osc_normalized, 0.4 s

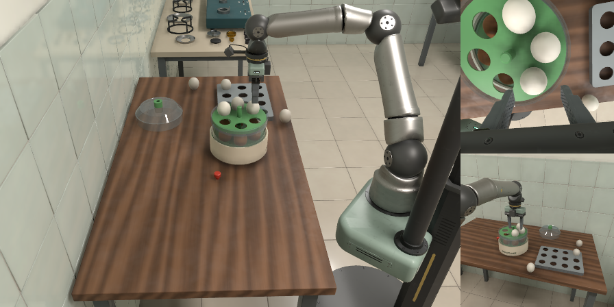R 534 60 199, 0 0 -100, 59 -80 0, 62. Base. Camera -155 1086 872, 49 -64 -60, -79 -61 0

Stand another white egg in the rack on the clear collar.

[-0.034, -0.379, -0.101, 0.001, -0.004, 0.386, -0.13, 0.000, 0.000, 0.000]
